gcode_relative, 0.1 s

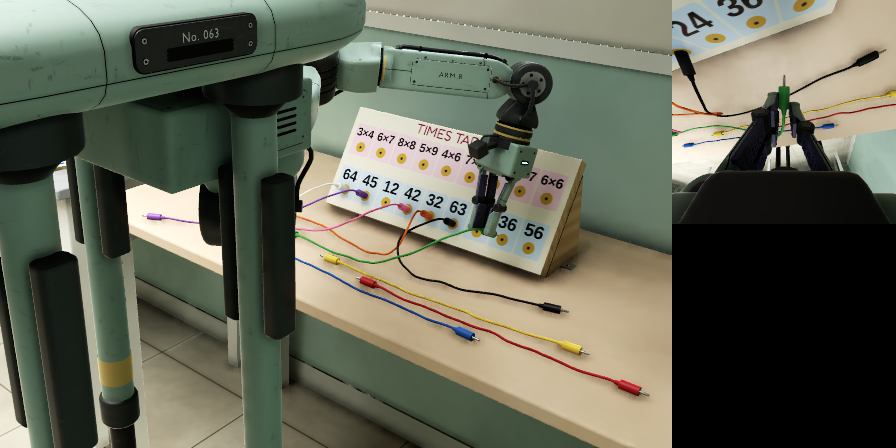R 716 -78 114, -23 7 -97, -29 -96 1, 13. Base. Camera -395 -631 636, 72 57 -40, 63 -77 3

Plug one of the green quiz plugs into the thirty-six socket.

G91 G1 X8.7 Y0.2 Z-4.3 A0.2 B1.4 C4.2 S0.0
